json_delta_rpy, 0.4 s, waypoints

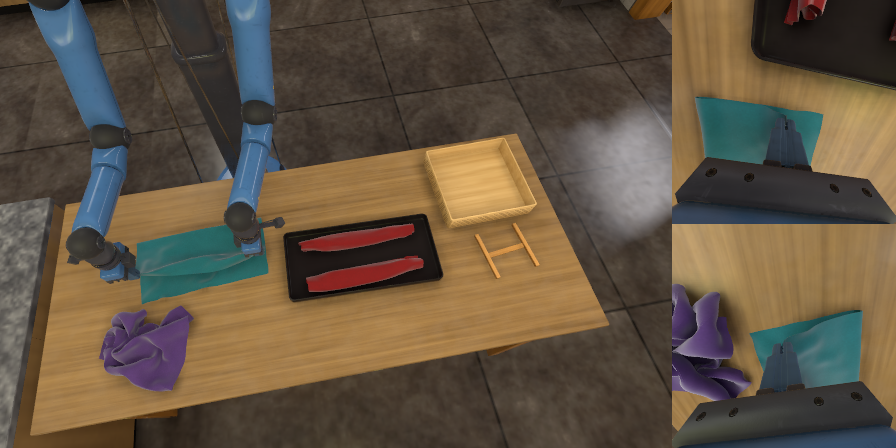R 569 -255 80, 0 0 -100, -100 -5 -1, 2. L 543 100 44, 0 0 -100, 100 0 0, 2. Base. Camera 1021 279 1121, -44 6 -90, 17 99 -2

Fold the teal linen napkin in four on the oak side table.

{"right": {"position": {"x": 18.2, "y": 1.2, "z": -15.1}, "rotation": {"roll": 0.0, "pitch": 0.1, "yaw": 0.5}, "grip": 0.03}, "left": {"position": {"x": 1.3, "y": -0.2, "z": -3.2}, "rotation": {"roll": 0.0, "pitch": 0.1, "yaw": 0.0}, "grip": 0.03}}
